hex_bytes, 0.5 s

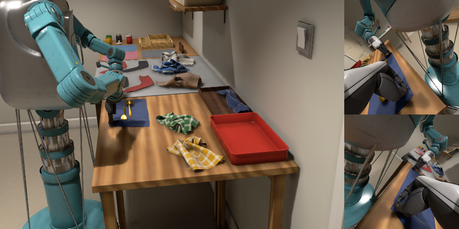R -266 585 1439, -7 100 -1, -12 0 99, 0, tips 16 39 123, 19 53 124, 6 45 63. L -296 586 1697, -7 100 0, -12 0 99, 0, tips 15 -43 122, 17 -53 123, 7 -45 63. Base. Camera 603, -1 37 93, 100 3 0

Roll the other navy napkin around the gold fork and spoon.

7F480677D7FD9197F9FF28008008008017F27F88008008007F88097828029217F9FFF7E98B58677DD74686980080E899800800800
